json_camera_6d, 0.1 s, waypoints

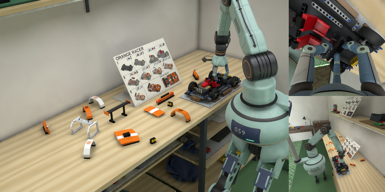R 439 -105 2069, 2 90 45, 62 -36 69, 30, tips 0 -23 146, 20 12 147, -20 12 147. Base. Camera 928, -5 -89 -45
{"arm": {"position": [0.439, -0.105, 2.069], "rotation": [-0.781, -0.264, 0.565, 0.624, -0.359, 0.694], "gripper": 0.030, "thumb": [0.000, -0.023, 0.146], "index": [0.020, 0.012, 0.147], "middle": [-0.020, 0.012, 0.147]}, "base": [0.000, 0.000, 0.000]}

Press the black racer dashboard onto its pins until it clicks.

{"arm": {"position": [0.438, -0.122, 2.061], "rotation": [-0.781, -0.265, 0.565, 0.624, -0.359, 0.694], "gripper": 0.030, "thumb": [0.000, -0.022, 0.146], "index": [0.020, 0.012, 0.147], "middle": [-0.020, 0.011, 0.146]}, "base": [0.001, 0.000, 0.000]}
